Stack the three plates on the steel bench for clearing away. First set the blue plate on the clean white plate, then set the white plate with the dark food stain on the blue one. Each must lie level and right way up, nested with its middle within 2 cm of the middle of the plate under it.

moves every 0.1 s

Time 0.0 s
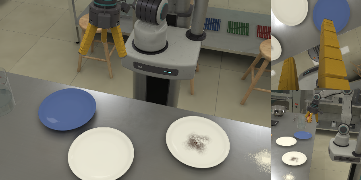C544 R476631428490598483411499545101e513547492

R499500500500500500470
R497498500498503500500
R494494500496507501500
R490490501493510502500
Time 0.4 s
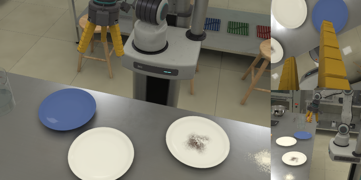C544 R475629428488597480414500552094e513546493

R488487503491512503500
R487487503491513502500
R487487503491513502500
R486487503490513502500
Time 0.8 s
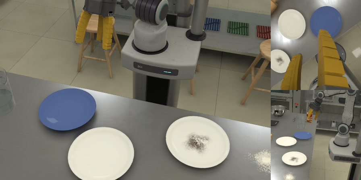C544 R470623429479593469426506567071e517546499

R486486504490513502500
R486486504490513502500
R486487504490513502500
R486487504489513502500
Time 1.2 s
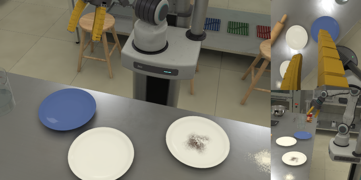C544 R464617431469586460441515579071e521547505

R486487504489513502500
R487486504489512502500
R487487505490512502500
R487488505490511501500
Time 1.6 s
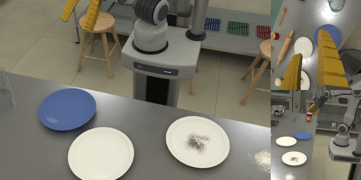C544 R459611433459578453455528585071e526548510

R488489504491510501500
R492493503494506501500
hold
R498500500
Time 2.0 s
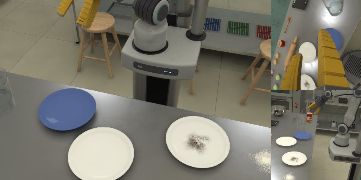C544 R457608434455574451462533586071e528548511

hold
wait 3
R498500498
hold
R498501499
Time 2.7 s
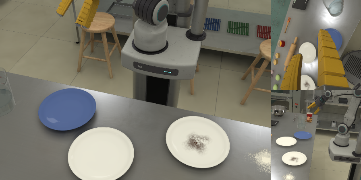C544 R457608434454574451461533586071e528548511

hold
hold
hold
R499503499
R499507499e500507500
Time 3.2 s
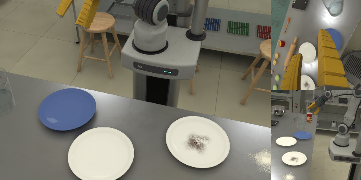C544 R457609434454574451461533586071e528548511

R499512499e500514501
R499516499e501518501
R499520499e500519500
R499525500e500520500
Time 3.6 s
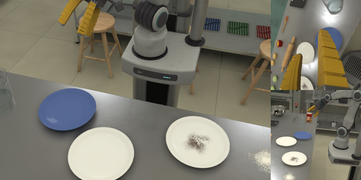C544 R457617434454574451461533586071e528555511

R499527500e499520499
R499523499e500520500
R499520499e500520500
R499520499e500520500
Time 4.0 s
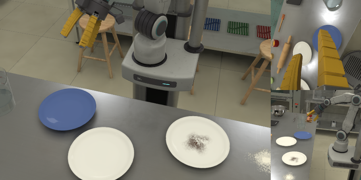C544 R457627434454574451461533586071e528564511

R499521500e500520500
R499520500e500520500
R499518499e501520501
R499519499e500520500
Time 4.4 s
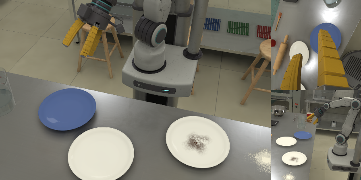C544 R457636434454574451461533586071e528573511

R499520499e500520500
R499521499e500520500
R499520500e500520500
R499519500e500520500
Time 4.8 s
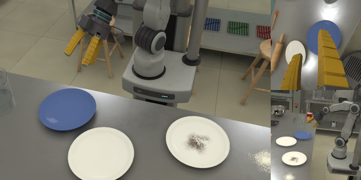C544 R457645434454574451462533586071e528582511

R499520499e500520500
R499521499e500520500
R499521500e500520500
R499520500e500520500
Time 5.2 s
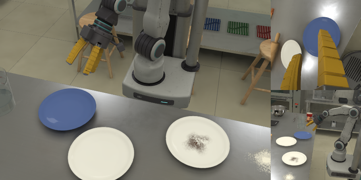C544 R456654434454574451462533586071e528591511

R500519499e500520500
R500520499e500520500
R499520499e500520500
R499520500e500520500
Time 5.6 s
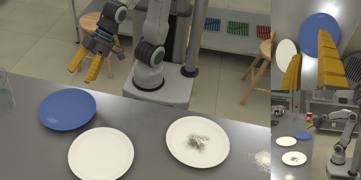C544 R457663434454574451461533586071e528600511

R499520500e500520500
R499519500e500520500
R499515499e501520501
R499510499e501516501
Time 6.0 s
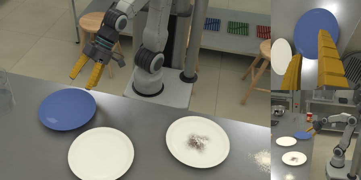C544 R457670434454574451461533586071e528608511

R499505499e500508501
hold
hold
hold
hold
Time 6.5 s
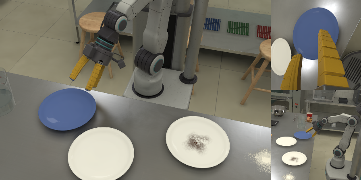C544 R456671434454574451461533586071e528611511

R499504499504500496500
R498507499507500493500
R496508498509500491500
R496509497511500490500
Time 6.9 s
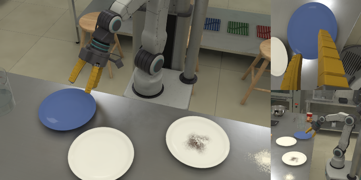C544 R456673433463584460465527590071e524609506

R496509497511500490500
R496509498511501490500
R497509498511501489500
R497509497511500490500
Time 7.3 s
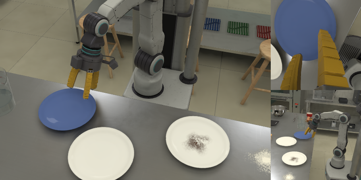C544 R455677432477594475469517594071e515609496

R497508498510500491500
R497507498508500492500
R498504499505500495500
hold
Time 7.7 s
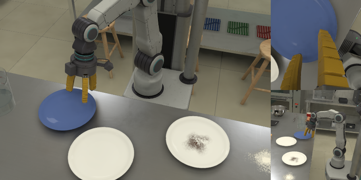C544 R454679432486598485470510595071e507610489

hold
hold
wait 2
R499504499503500497500
R498508498507500494500
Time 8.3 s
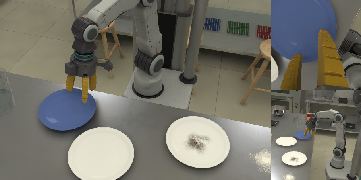C544 R454680432487598487471509595071e506610488

R498513498506500494500
R499516499504500497500
R500515500
R500512500
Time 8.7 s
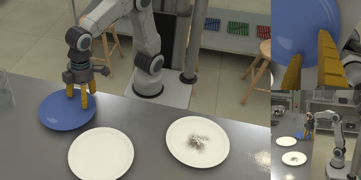C544 R453686431493600493471505596071e502611483

R499507500500500500500
hold
hold
R499503500500500500490
R499502499499500501490
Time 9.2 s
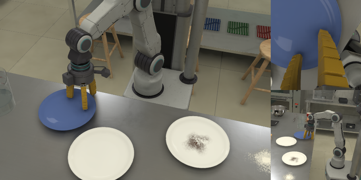C544 R453687432494600493471505596071e502611483

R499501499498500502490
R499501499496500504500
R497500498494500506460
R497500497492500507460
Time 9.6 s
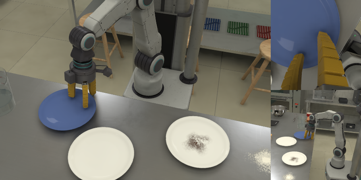C544 R454686432490599489471508595061e504611486

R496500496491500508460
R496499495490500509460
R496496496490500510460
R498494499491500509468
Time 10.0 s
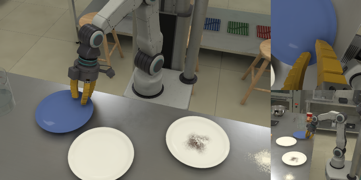C544 R453685431477594476469516594024e510609492

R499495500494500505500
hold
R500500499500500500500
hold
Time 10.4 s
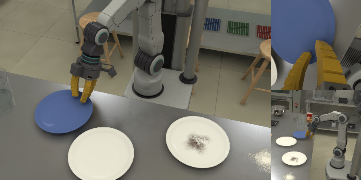C544 R453684431473592471468520593024e513609495

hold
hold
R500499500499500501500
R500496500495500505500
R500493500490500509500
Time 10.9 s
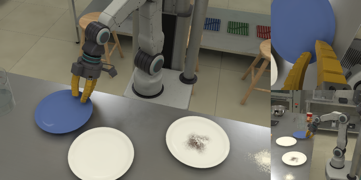C544 R453683431470590468468522592024e515609496

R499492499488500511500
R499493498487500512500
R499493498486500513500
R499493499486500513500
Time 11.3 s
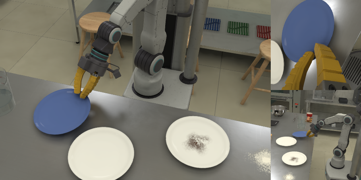C544 R453680431455575452463533587007e522609505

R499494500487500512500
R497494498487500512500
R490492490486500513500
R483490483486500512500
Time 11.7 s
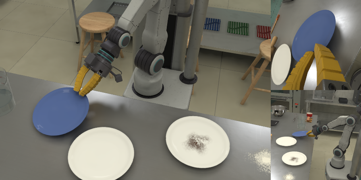C544 R451677429442554439455542579005e525610507

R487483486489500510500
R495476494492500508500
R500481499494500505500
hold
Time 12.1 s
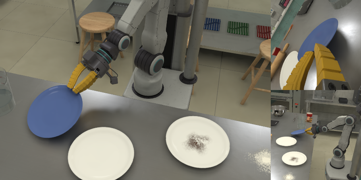C544 R448670426437539433451546574006e524610507

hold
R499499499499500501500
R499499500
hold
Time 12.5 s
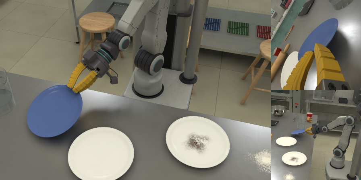C544 R448670426437539433450546573006e524610507

R500499498499499501500
R506498489499497501500
R512496479499493501500
R519495471500490501500
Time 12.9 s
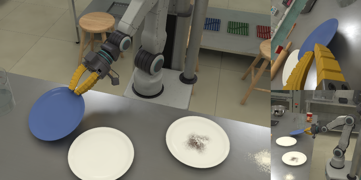C544 R450669421440538430447546571006e523609506

R525494465500488500500
R530493463499488500500
R533492463499487501500
R535492464499487501500
